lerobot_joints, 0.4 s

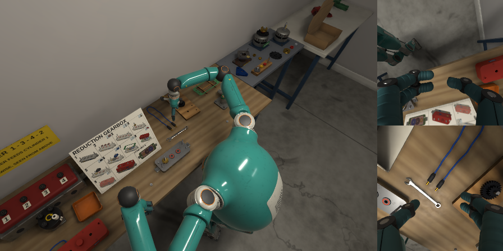R joints 121 74 -79 105 -75 91 -57, 500 -204 134, 1 1 -100, 43 -90 -1, 79, tips 0 -49 145, 12 48 147, -12 47 147. L joints 135 125 -82 131 -62 106 89, 297 397 199, -1 0 -100, 62 78 -1, 22, tips 0 20 129, 12 -19 130, -12 -19 130. Torso joints 385. Base. Camera 10 514 1195, 28 -52 -81, -87 -50 2
{"right_j1.pos": 120.6, "right_j2.pos": 74.0, "right_j3.pos": -78.5, "right_j4.pos": 105.3, "right_j5.pos": -74.5, "right_j6.pos": 90.6, "right_j7.pos": -56.9, "right_grip.pos": 63, "right_thumb_x.pos": 0.0, "right_thumb_y.pos": -48.8, "right_thumb_z.pos": 145.4, "right_index_x.pos": 11.5, "right_index_y.pos": 47.5, "right_index_z.pos": 146.7, "right_middle_x.pos": -11.5, "right_middle_y.pos": 47.4, "right_middle_z.pos": 146.6, "left_j1.pos": 135.0, "left_j2.pos": 125.4, "left_j3.pos": -81.6, "left_j4.pos": 130.7, "left_j5.pos": -62.3, "left_j6.pos": 105.7, "left_j7.pos": 88.7, "left_grip.pos": 17, "left_thumb_x.pos": 0.0, "left_thumb_y.pos": 20.4, "left_thumb_z.pos": 129.4, "left_index_x.pos": 11.5, "left_index_y.pos": -18.6, "left_index_z.pos": 130.4, "left_middle_x.pos": -11.5, "left_middle_y.pos": -18.6, "left_middle_z.pos": 130.5, "t1.pos": 384.5, "forward.pos": 0.0, "left.pos": 0.0, "turn_left.pos": 0.0}

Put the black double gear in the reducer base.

{"right_j1.pos": 117.1, "right_j2.pos": 80.8, "right_j3.pos": -78.7, "right_j4.pos": 96.2, "right_j5.pos": -75.9, "right_j6.pos": 91.6, "right_j7.pos": -56.7, "right_grip.pos": 63, "right_thumb_x.pos": 0.0, "right_thumb_y.pos": -48.3, "right_thumb_z.pos": 145.2, "right_index_x.pos": 11.5, "right_index_y.pos": 47.5, "right_index_z.pos": 146.6, "right_middle_x.pos": -11.5, "right_middle_y.pos": 47.3, "right_middle_z.pos": 146.5, "left_j1.pos": 135.0, "left_j2.pos": 125.4, "left_j3.pos": -81.6, "left_j4.pos": 130.7, "left_j5.pos": -62.3, "left_j6.pos": 105.7, "left_j7.pos": 88.7, "left_grip.pos": 18, "left_thumb_x.pos": 0.0, "left_thumb_y.pos": 19.6, "left_thumb_z.pos": 129.0, "left_index_x.pos": 11.5, "left_index_y.pos": -18.7, "left_index_z.pos": 130.5, "left_middle_x.pos": -11.5, "left_middle_y.pos": -18.1, "left_middle_z.pos": 130.3, "t1.pos": 384.5, "forward.pos": 0.0, "left.pos": -0.1, "turn_left.pos": 0.0}
